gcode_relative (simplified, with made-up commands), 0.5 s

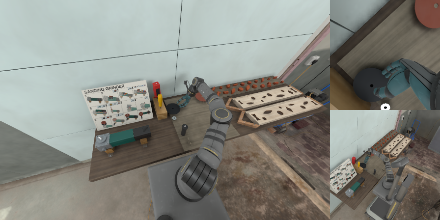R 554 -126 54, -3 87 -50, 1 -50 -87, 40, tips 13 13 105, 18 66 105, 4 66 105. Base. Camera 15 137 675, 63 -17 -76, -27 -96 0

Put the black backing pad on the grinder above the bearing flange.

G91 G1 X-2.2 Y-2.1 Z-11.4 A-17.6 B-0.7 C0.1 S39.4
